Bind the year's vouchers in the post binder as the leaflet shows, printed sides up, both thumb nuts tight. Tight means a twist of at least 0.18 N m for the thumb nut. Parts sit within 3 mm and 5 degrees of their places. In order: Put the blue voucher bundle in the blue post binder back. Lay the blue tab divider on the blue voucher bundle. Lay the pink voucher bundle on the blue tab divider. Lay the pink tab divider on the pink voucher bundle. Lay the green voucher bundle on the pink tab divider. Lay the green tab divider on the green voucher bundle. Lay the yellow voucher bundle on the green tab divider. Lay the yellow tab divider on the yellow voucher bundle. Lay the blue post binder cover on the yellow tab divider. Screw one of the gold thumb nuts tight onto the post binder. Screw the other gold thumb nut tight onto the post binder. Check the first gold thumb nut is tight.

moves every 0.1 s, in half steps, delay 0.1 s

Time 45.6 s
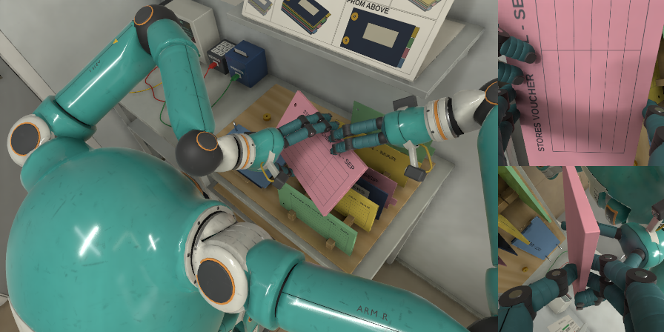C553 R520614341420554525441430460001t500490644i512508646m488509647e548601256 L507625348574556538446582482126t500571647i512428646m488429647e440581396

hold
Lt500475505i500523504
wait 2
Rt500527485m500475485
hold
Rt500525486m500476486
R500498500500500500500t500513494i500488494m500488494 Lt500477505i500522505m500521504
R501496499t500499500i500500501m500501500 Lt500479505i500521505m500519504
R501496499501500501500t500498500i500502500m500502500 Lt500480505i500520505
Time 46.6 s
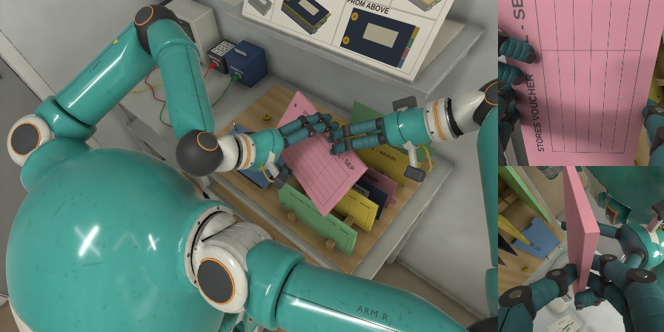C553 R520615341420554525440430460002t500490644i512508646m488509647e548601256 L507626348573557538446582482125t500571647i512428646m488429647e440581396

Rt500498500i500502500m500503500 Li500519505m500518504
Rt500498499i500503499m500504499 Lt500481505m500517504
Rt500494500i500508500m500507500 Li500518505
R500500500t500493500i500507500
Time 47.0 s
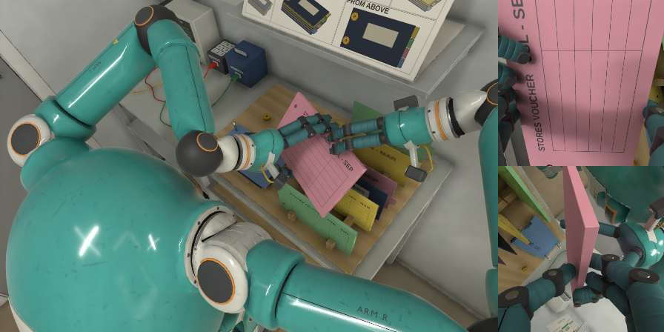C553 R520614341419553526441430460008t500486645i512511647m488512646e548601256 L507626348573557538446582482126t500572646i512428646m488430647e440581396

Rt500494501 Lt500481505
Rt500499501m500502500 Li500517504m500516504
hold
hold
R501500499
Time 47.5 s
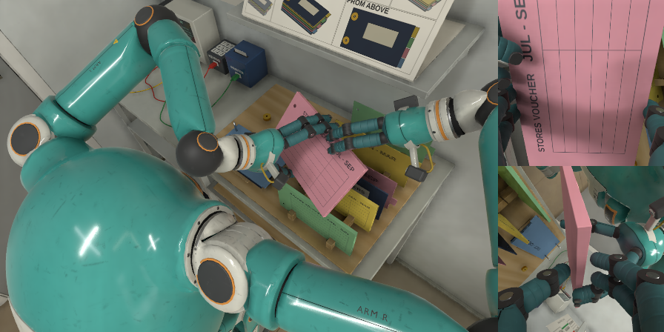C553 R520614341419553526441430460020t500480646i512518647m488518647e548601256 L507626348573557538446582482126t500572646i512429646m488430647e440581396

R511494497
R528484492501500499500
R544486491503496492500 L493504510497498503500
R560498493508492482500 L481510526493496510500
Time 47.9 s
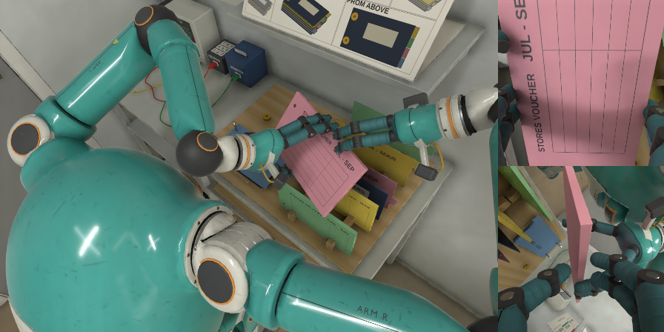C553 R524612339420554526440431459020t500481646i512518647m488518647e548601256 L507626348573557538446582482126t500572646i512429646m488430647e440581396

R558512500512490475500 L465518547487492518500
R549526505515490472500 L452526565482488525500
R539532509513490471500 L444530575480486528500
R538534508513490471500 L442532578478486529500
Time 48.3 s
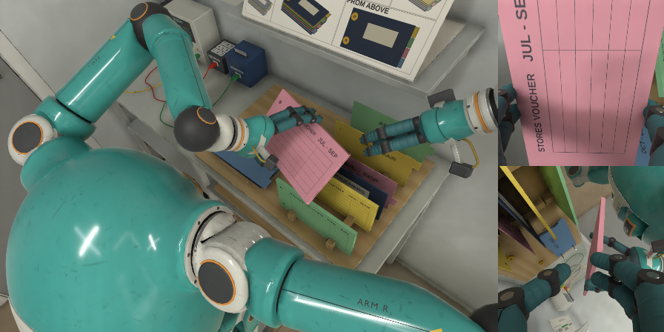C553 R536616340429565526432447449020t500481646i512518647m488518647e549599259 L498631360561570536436571470126t500573646i512429646m488430647e434584405

R538534508513490471500 L442532578478488529500
R538534508515490472500 L443532576481488529500
R539536509513488471500 L443532579479486531500
R538536508513488471500 L444532578478486529500
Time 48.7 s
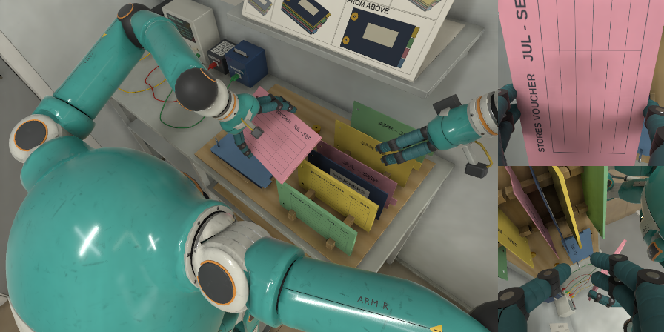C553 R545623341442576528428467439020t500481646i512518647m488518647e549599259 L485638376541587528426550454126t500573646i512429646m488430647e420590420

R537534509513490471500 L446540576480486528500
R537536509515490472500 L449554571481486529500
R529548513513490473500 L453572561482488528500
R515566522510492476500 L462586547482490525500
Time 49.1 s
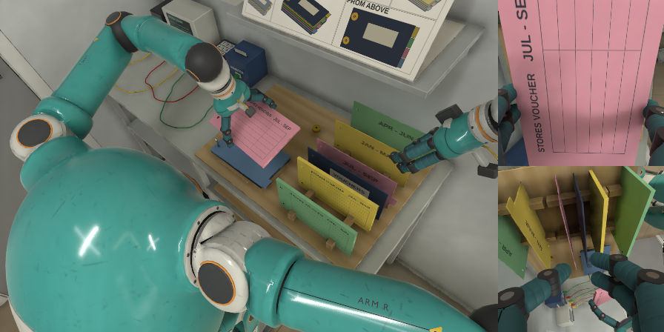C553 R553632344456584533429490431020t500481646i512518647m488518647e549600259 L473649392519597517424525440126t500572646i512429646m488430647e406597429

R496578528509496483500 L471594536484490521500
R478580532e500494503 L477600528487490518500
R474568528 L481588521491492514500
R478548521 L487562515493496510500
